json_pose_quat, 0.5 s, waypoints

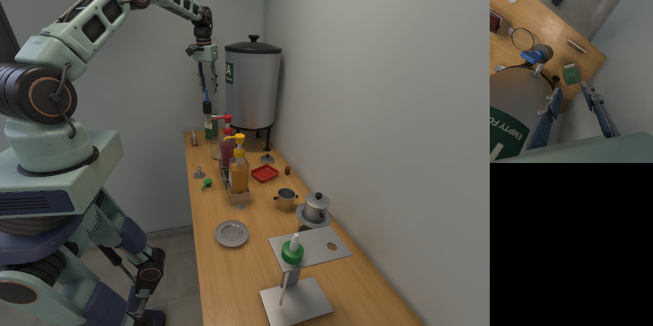R 360 597 264, 6 9 -99, -85 53 0, 47. Base. Camera 380 -491 510, 13 85 -52, 99 -13 4
{"arm": {"position": [0.360, 0.597, 0.264], "rotation": [0.051, -0.486, 0.872, 0.026], "gripper": 0.047}, "base": [0.000, 0.000, 0.000]}

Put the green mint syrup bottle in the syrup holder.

{"arm": {"position": [0.362, 0.603, 0.233], "rotation": [0.057, -0.495, 0.867, 0.029]}}
